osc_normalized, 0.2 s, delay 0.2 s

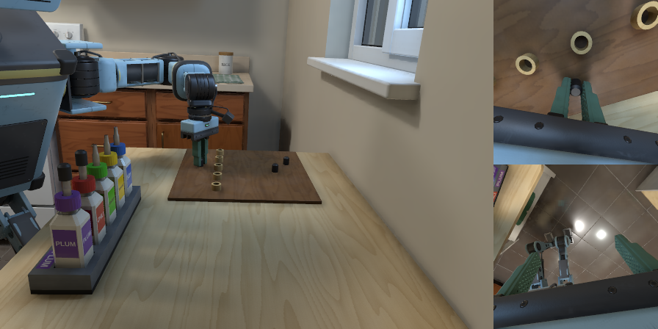R 358 -279 1041, 0 0 -100, 0 -100 0, 110. L 340 445 806, 1 0 -100, 9 -100 0, 17. Base. Camera 1062 -317 1153, -56 76 -32, 80 60 4

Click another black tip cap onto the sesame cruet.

[0.000, 0.000, 0.000, 0.000, 0.000, 0.000, -1.00, 0.027, -0.111, 0.132, 0.000, 0.000, 0.000, 0.88, 0.000, 0.000, 0.000]
